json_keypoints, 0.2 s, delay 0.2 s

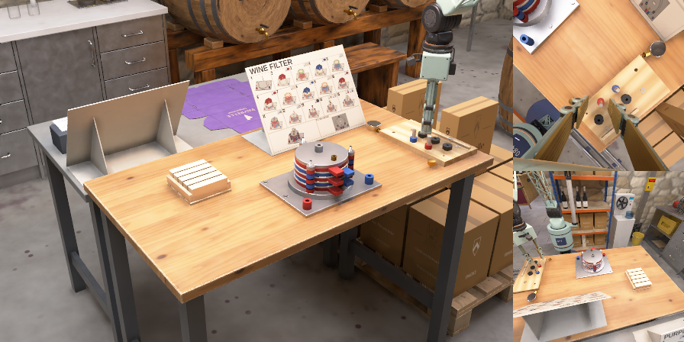R 699 -84 94, 0 2 -100, 63 -78 -2, 52. Camera -432 1356 899, 72 -49 -48, -57 -82 -2
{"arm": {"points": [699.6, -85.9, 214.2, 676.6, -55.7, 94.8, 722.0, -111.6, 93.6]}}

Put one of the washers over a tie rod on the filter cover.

{"arm": {"points": [689.8, -174.6, 191.2, 686.2, -150.4, 71.1, 693.6, -199.5, 71.3]}}
